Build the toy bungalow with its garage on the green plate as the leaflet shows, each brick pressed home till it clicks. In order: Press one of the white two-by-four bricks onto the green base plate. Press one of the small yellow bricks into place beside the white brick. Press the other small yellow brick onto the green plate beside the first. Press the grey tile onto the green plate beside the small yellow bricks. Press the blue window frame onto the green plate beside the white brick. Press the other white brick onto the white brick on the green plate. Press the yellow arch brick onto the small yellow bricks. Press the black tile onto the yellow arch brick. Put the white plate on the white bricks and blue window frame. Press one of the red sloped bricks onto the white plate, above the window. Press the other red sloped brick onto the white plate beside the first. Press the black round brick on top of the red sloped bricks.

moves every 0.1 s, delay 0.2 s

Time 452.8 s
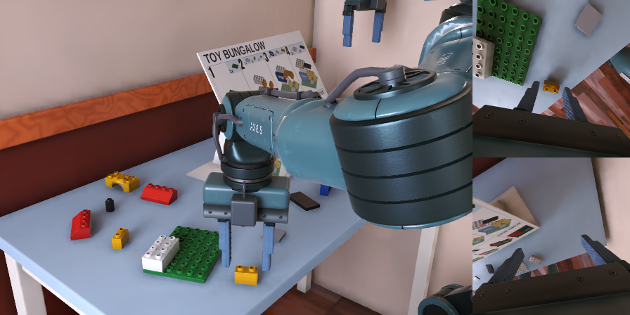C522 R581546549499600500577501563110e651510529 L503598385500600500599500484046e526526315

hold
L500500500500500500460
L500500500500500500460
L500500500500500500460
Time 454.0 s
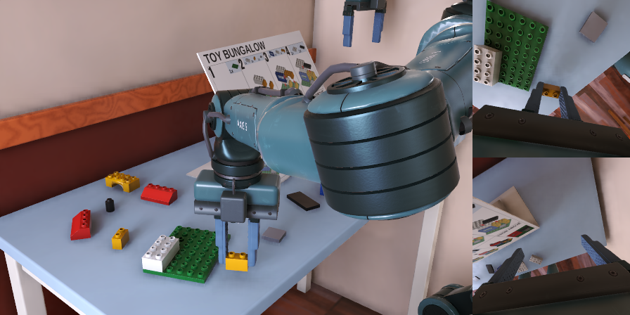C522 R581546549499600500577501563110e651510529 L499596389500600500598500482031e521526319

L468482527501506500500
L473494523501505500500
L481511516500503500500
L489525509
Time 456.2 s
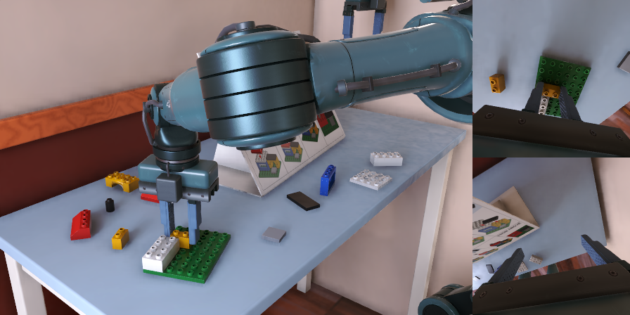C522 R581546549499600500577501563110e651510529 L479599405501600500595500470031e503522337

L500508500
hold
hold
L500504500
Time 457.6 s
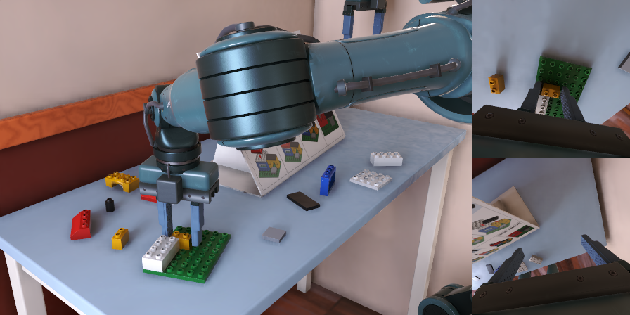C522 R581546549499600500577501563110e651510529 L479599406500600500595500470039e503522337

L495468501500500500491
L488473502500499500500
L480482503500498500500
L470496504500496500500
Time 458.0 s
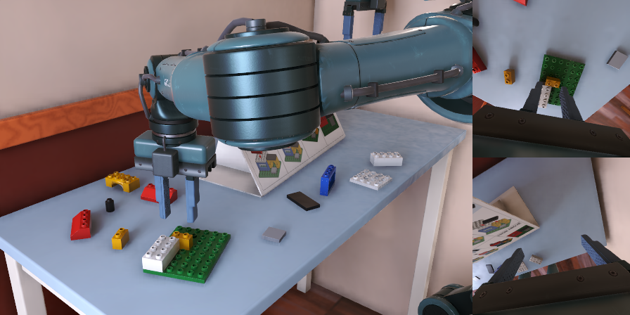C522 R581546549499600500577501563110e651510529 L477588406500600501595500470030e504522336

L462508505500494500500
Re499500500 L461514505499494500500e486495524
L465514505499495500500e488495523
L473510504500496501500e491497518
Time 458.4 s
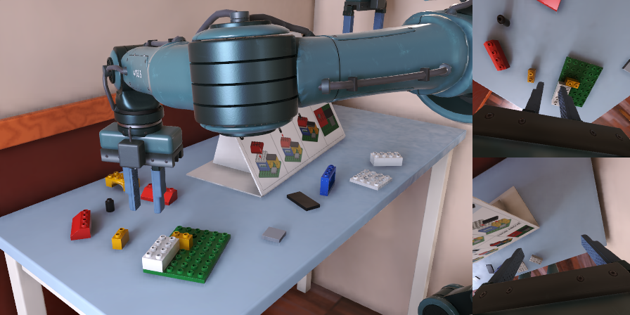C522 R581546549499600500577501563110e651510529 L463587408501600500597499477030e501521341

L483508501500497501500
L491504500
hold
hold
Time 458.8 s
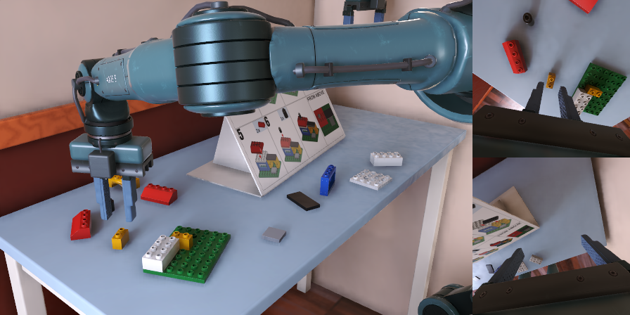C522 R581546549499600500577501563110e651510529 L453591409500600500598500482030e496520349

hold
hold
L501509500
L501519500
L501523500
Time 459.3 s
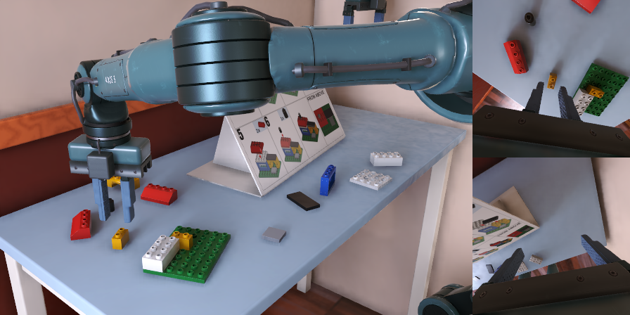C522 R581546549499600500577501563110e651510529 L453592409500600500598500482030e496520350

L500520500500500500471
L500512500
hold
hold
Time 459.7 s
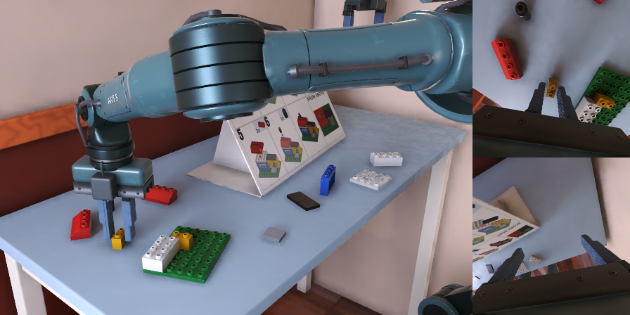C522 R581546549499600500577501563110e651510529 L453601409500600500598500482020e496521352

L501499500
L501494500500497500500
L503488501500493500500
L508485502500485500500
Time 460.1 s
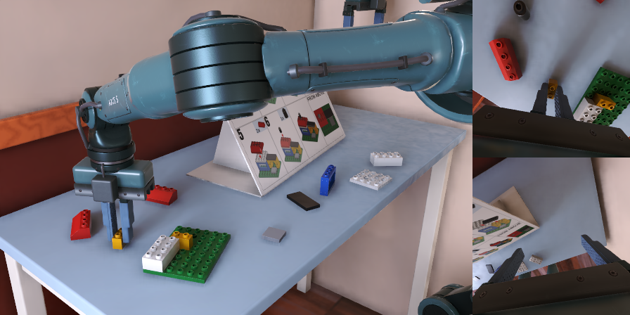C522 R581546549499600500577501563110e651510529 L454601409500600500598500483015e495521352

L512484503500477500500
L517486504500472500500
L521489506500470499500
L523492507500469499500
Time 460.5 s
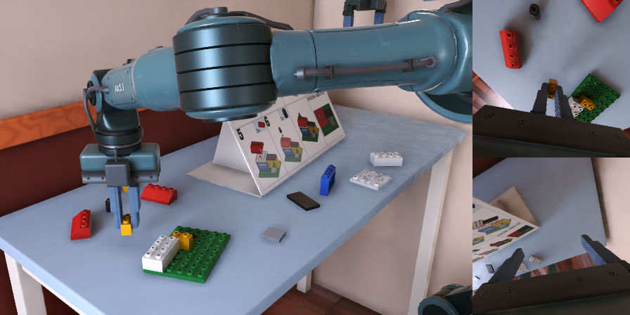C522 R581546549499600500577501563110e651510529 L458594410500600500600500509015e497521349

L525494507500469499500
L525496506500469500500
L525498506500469500500
L525501506500469499500
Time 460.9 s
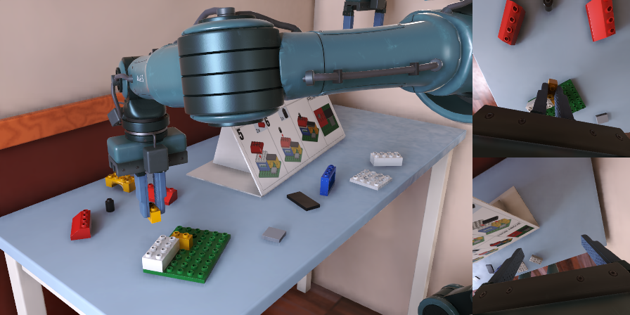C522 R581546549499600500577501563110e651510529 L468591413500600500585500552015e498521346

Re499500500 L524504506500469499500e500497500
L520508505500471500500
L516511505500474500500
L510513503500481499500
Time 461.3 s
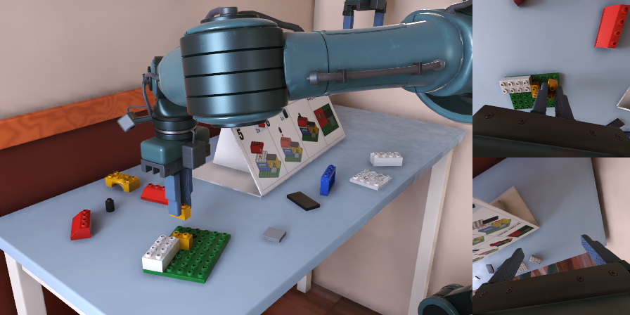C522 R581546549499600500577501563110e651510529 L478592415500600499553500585015e499520345

L504511501500488500500
L501506500
hold
L500500500
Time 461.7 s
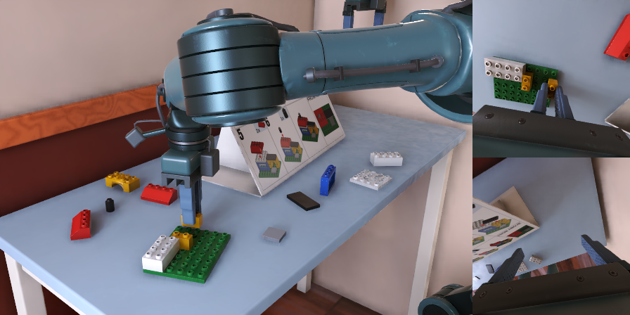C522 R581546549499600500577501563110e651510529 L482596416500600499530501595015e498521346

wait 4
L500500499
hold
hold
hold
L499501501
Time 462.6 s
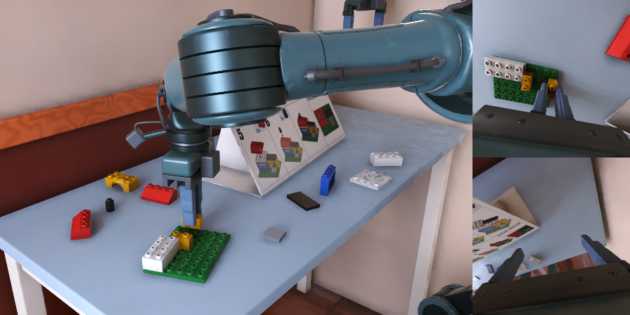C522 R581546549499600500577501563110e651510529 L482597416500600499530501595015e498521346

L499502501
L500503500
L500503500501499500500
L500504500
L500504500500500500500
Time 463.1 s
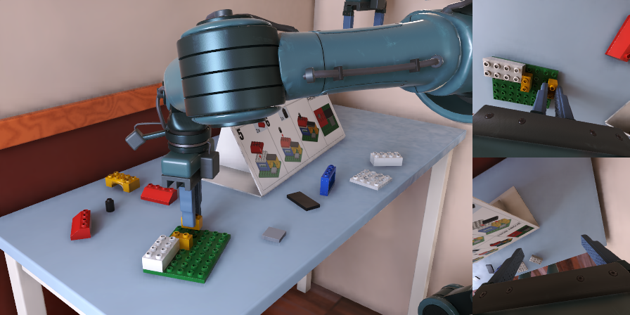C522 R581546549499600500577501563110e651510529 L482597416500600499531501595015e498521346

L500505500
L500507500
L500510500
L500512500
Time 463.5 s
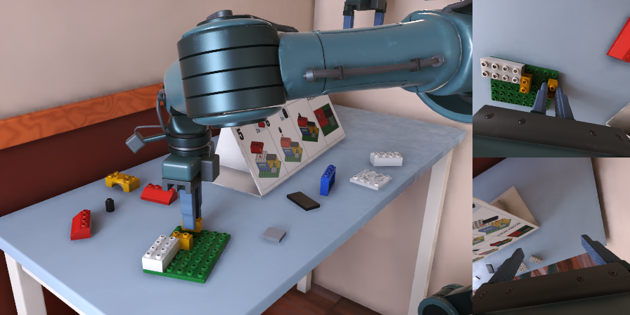C522 R581546549499600500577501563110e651510529 L482598416500600500530500595015e498521346

hold
hold
L500506499
L499501499
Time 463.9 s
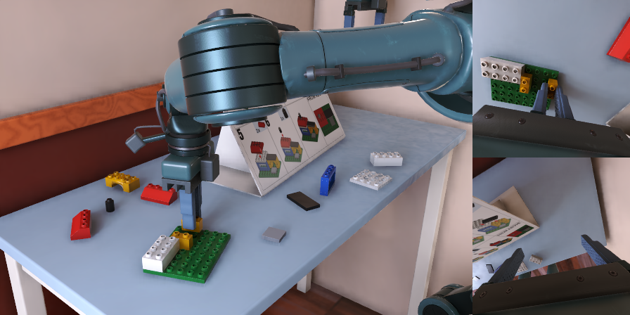C522 R581546549499600500577501563110e651510529 L482598416501600499530500595015e498521347

L499498500500500500500
R500499500 L499497500
L500497500
hold
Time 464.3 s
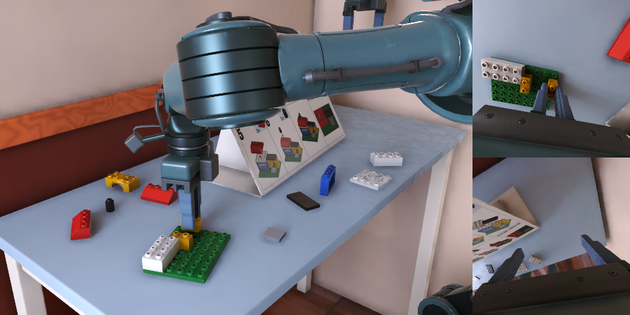C522 R581546549499600500577501563110e651510529 L482598416501600500530500595015e498521346

hold
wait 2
L501501500500500501500
hold
L501502500
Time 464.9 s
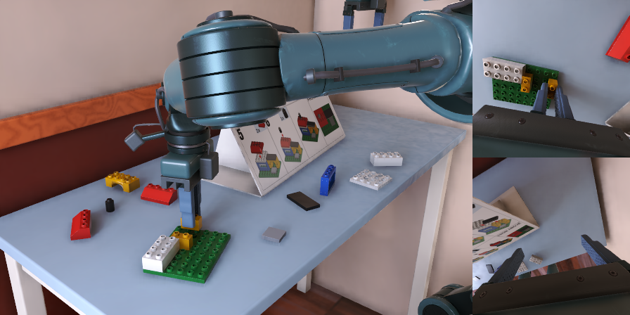C522 R581546549499600500577501563110e651510529 L482597416500600500530500595015e498521346

L500502500
L500503500
L500505500
L500507500
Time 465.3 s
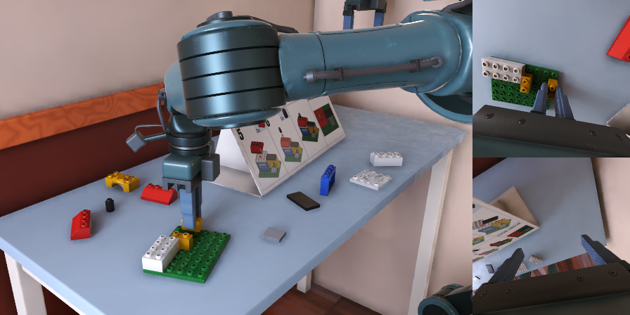C522 R581546549499600500577501563110e651510529 L482598416500600500530500595015e498521346

L500510500
L500512500
hold
hold
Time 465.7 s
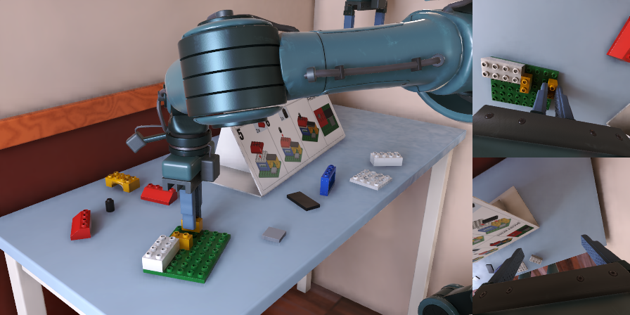C522 R581546549499600500577501563110e651510529 L482598416500600499530501595015e498521346

L500506499
L499501499
L499498500500500500500
L499496500
hold
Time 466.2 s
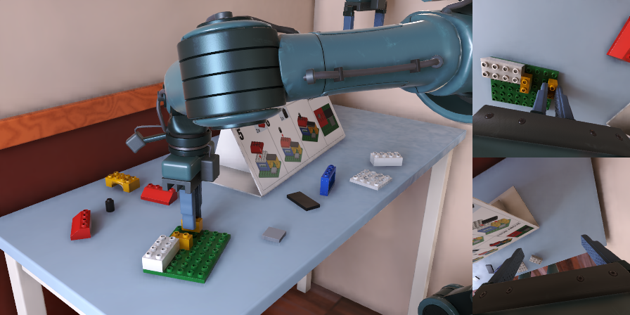C522 R581546549499600500578501563110e651510529 L482598416500600500530500595015e498521346

hold
hold
L501500500
L502501500
L501502500501499500500
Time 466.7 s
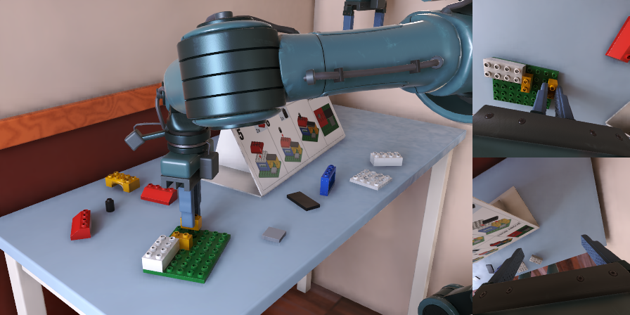C522 R581546549499600500577501563110e651510529 L481597416500600499530501595015e498521346

hold
L500502500500500500500
L500503500
L500505500
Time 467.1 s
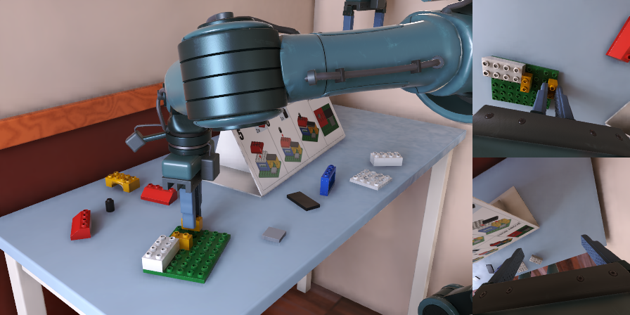C522 R581546549499600500577501563110e651510529 L482598416500600500529500596015e498521345

L500507500
L500508500
L500507500
L500508500
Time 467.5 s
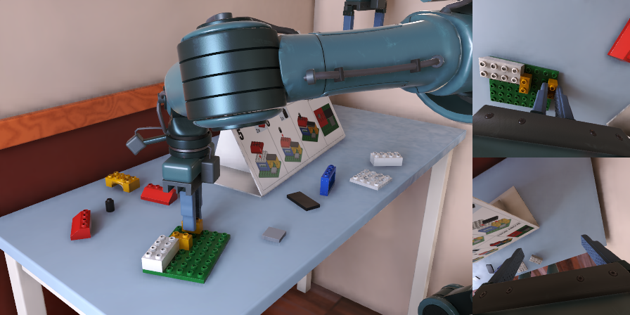C522 R581546549499600500577501563110e651510529 L482599416500600500530500595015e498522346

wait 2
L500504499
L499501499
L499500499
L499500500500500500510
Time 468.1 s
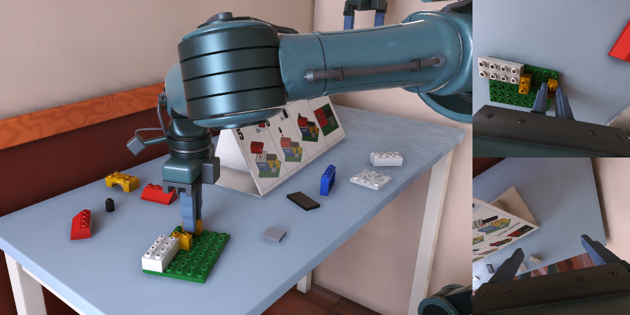C522 R581546549499600500577501563110e651510529 L482599416500600500530500595015e498522346

L500500500500500500508
hold
hold
L500499500
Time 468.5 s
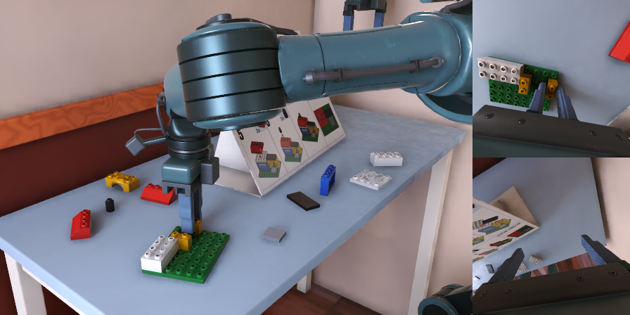C522 R581546549499600500577501563110e651510529 L482599416500600500530500595023e498522346

L500492500
L501484500
L507478500
L515476500500501500523
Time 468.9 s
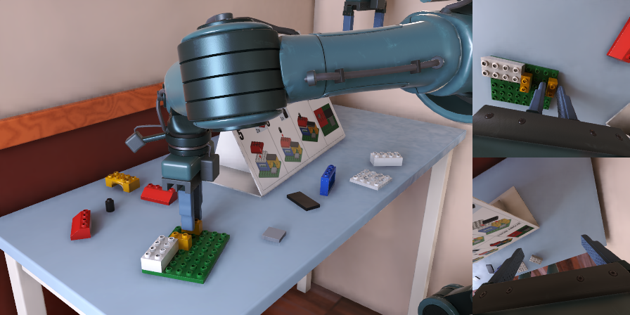C522 R581546549499600500577501563110e651510529 L482597416500600500530500595023e498522346

L526484499500503500500
L536496498500505500500
L542506498500507500500
L545512498500508499500
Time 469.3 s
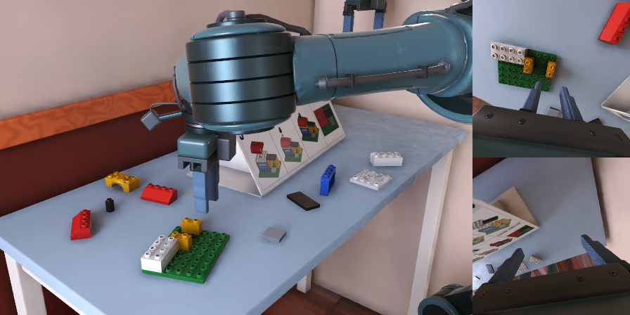C522 R581546549499600500577501563110e651510529 L490589415499600500533500594040e500521342

L543514498500507499500
L538512498500506499500
L528509499500505499500
L518506499500503500500
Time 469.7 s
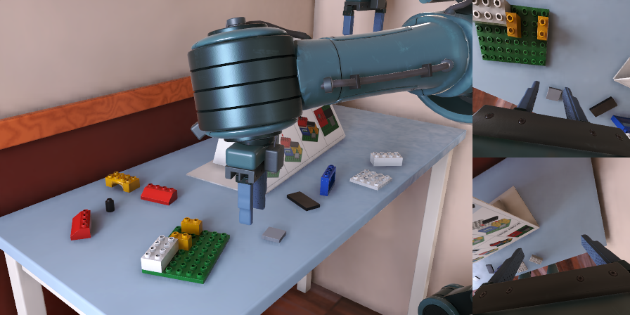C522 R581546549499600500577501563110e651510529 L509594414500600500543500590046e501522341

L509503500
L503501500
hold
hold
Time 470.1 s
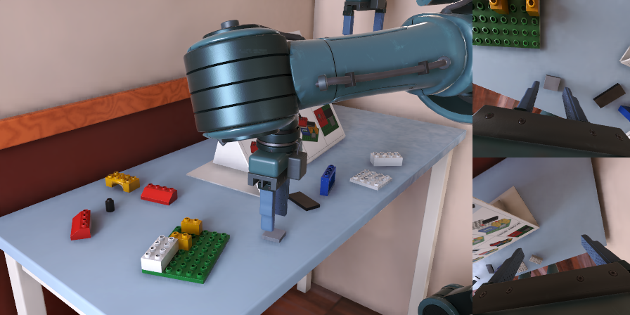C522 R581546549499600500577501563110e651510529 L516596414500600500546500589046e500523342

L500507500500501500500
L500513500e496499505
L500516500e495499507
L499514500
L499508500
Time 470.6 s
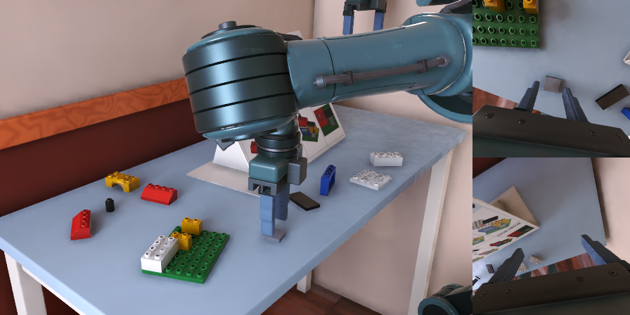C522 R581546549499600500577501563110e651510529 L516599414500600500547500588046e499523343

L500502500
hold
L500500500500500500460
L500500500500500500460
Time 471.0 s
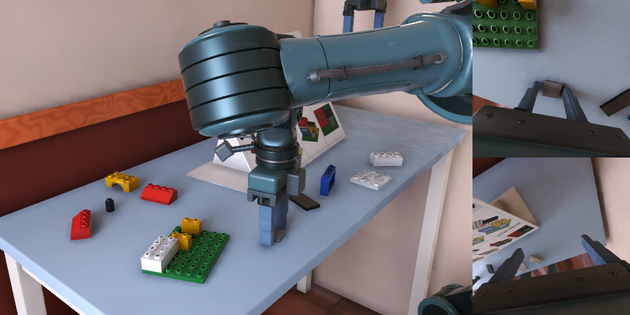C522 R581546549499600500577501563110e651510529 L515603414500600500547500588046e499523345

L500500500500500500460
L500500500500500500465
hold
hold
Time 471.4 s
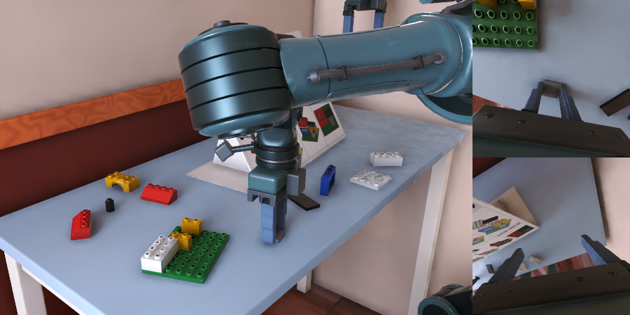C522 R581546549499600500577501563110e651510529 L515603414500600500547500588031e499523345

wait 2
L497494499
L493488498500498500500
L483486496500496500500
L472487493499494500500
L463489491500493499500
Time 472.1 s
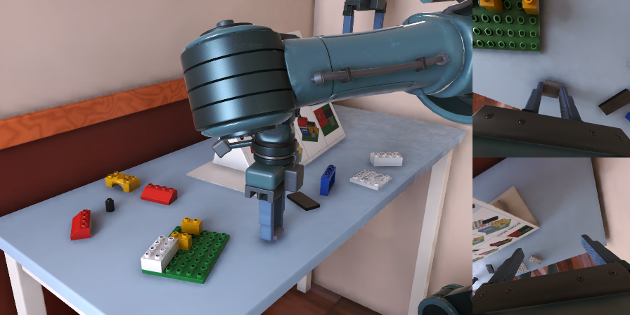C522 R581546549499600500577501563110e651510529 L514600413500600500546500589031e500522343

L459492490500492500500
L461497490500493500500
L466502491500494500500
L477506494500495500500
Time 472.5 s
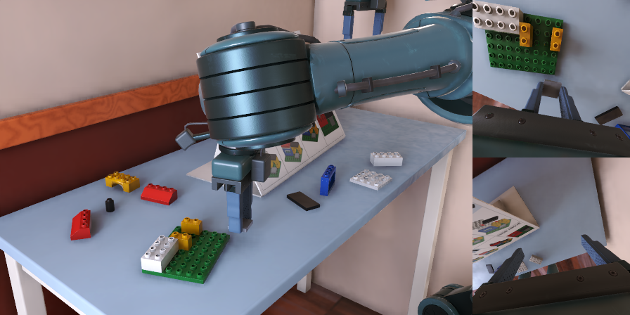C522 R581546549499600500577501563110e651510529 L499595410501600500537500593031e503522337

L488509497
L495506499
hold
L500500500
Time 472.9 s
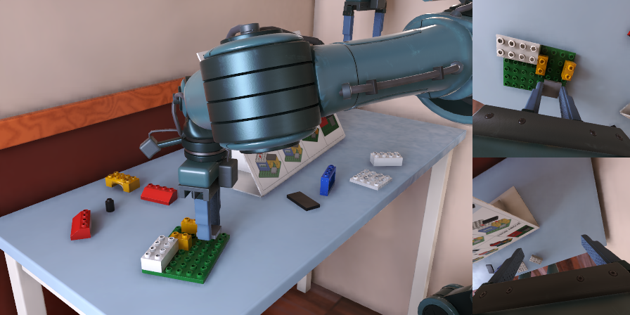C522 R581546549499600500577501563110e651510529 L489597408501600500530499595031e504523336

hold
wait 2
L499501501
L497503501
L498504501
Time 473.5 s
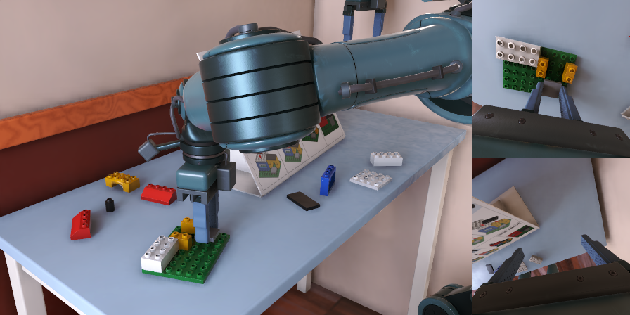C522 R581546549499600500577501563110e651510529 L488598407501600500530500595031e504523336

L499503500
L499502500
L499502500
L499502500
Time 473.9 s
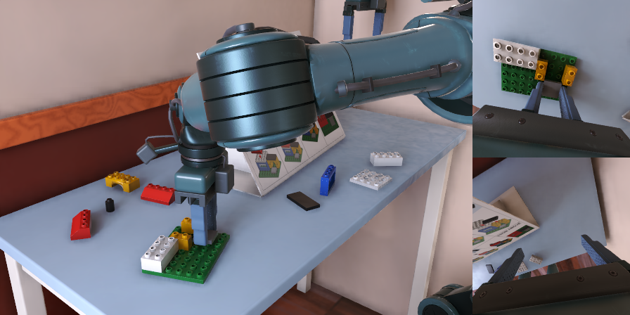C522 R581546549499600500577501563110e651510529 L488599408501600500530500595031e503523337

L500502500
L500504500
L500506500
hold
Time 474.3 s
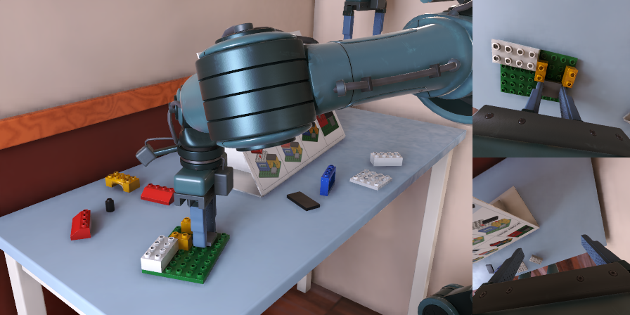C522 R581546549499600500577501563110e651510529 L487600408501600500530500595031e503523338

L500506500
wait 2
L500503500
L500501500500500500500
L500500500
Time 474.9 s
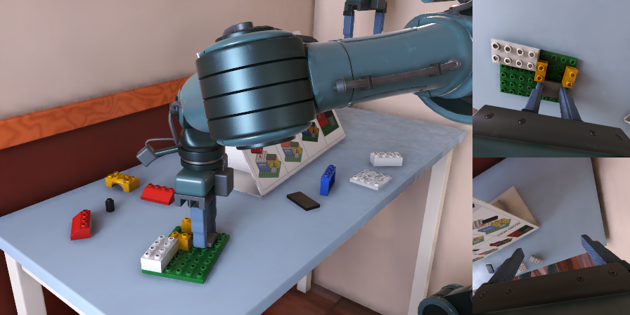C522 R581546549499600500577501563110e651510529 L487600408500600500530500595031e503523338

L500500500500500500510
L500500500500500500508
hold
hold
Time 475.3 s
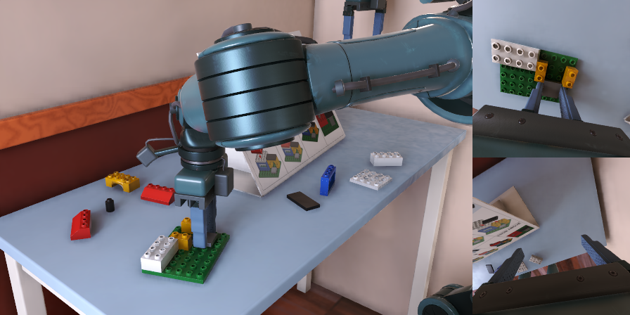C522 R581546549499600500577501563110e651510529 L487600408500600500530500595033e503523338

L499500500
L500495500
L500491500
L500493500
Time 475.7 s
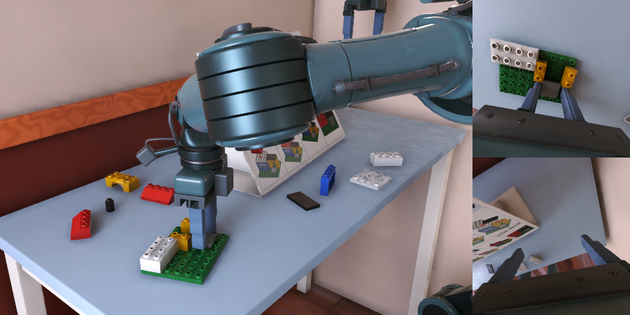C522 R581546549499600500577501563110e651510529 L487600408500600500530500595039e503523338

L500498500500500500470
hold
L500501500
L500505500
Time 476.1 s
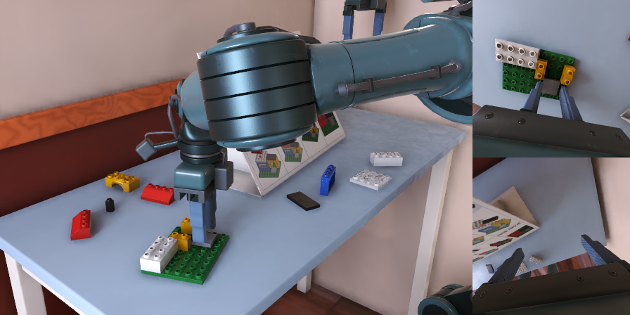C522 R581546549499600500577501563110e651510529 L487598408500600500530500595029e503523337

L500510500
L500511500
L500510500
L500511499
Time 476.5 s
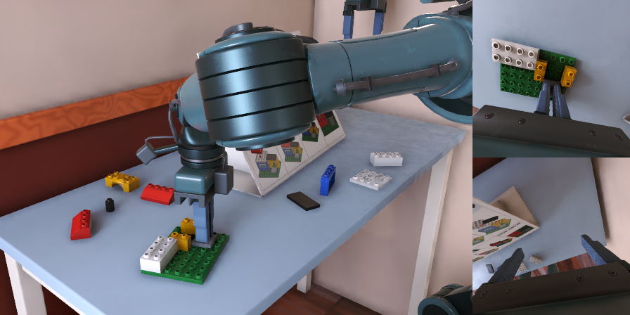C522 R581546549499600500577501563110e651510529 L487600408500600500530500595007e503523338

L500512499
L500513499
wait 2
L500506499500500500500
L500501500
L500500500
